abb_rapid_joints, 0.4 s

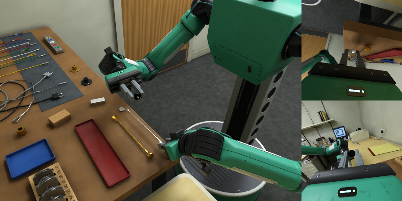R joints 38 18 -24 100 -80 59 -43, 621 -7 215, 13 99 0, 99 -13 -7, 22. L joints 44 38 -44 103 -91 72 -43, 574 87 45, 2 -75 -67, 100 2 1, 23. Torso joints 546. Camera 917 463 651, -46 -62 -64, -80 60 1
T_ROB_R: MoveAbsJ [38.1,18.2,-23.8,99.5,-79.9,59.0,-43.2], vmax, fine, tool0;
T_ROB_R: g_MoveTo 22.4;
T_ROB_L: MoveAbsJ [43.6,37.6,-44.2,103.4,-90.9,71.7,-43.3], vmax, fine, tool0;
T_ROB_L: g_MoveTo 22.7;
Set_torso [545.7];

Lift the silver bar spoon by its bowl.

T_ROB_R: g_MoveTo 0.0;
T_ROB_L: MoveAbsJ [42.6,42.6,-39.8,107.6,-91.5,67.8,-52.0], vmax, fine, tool0;
T_ROB_L: g_MoveTo 0.3;
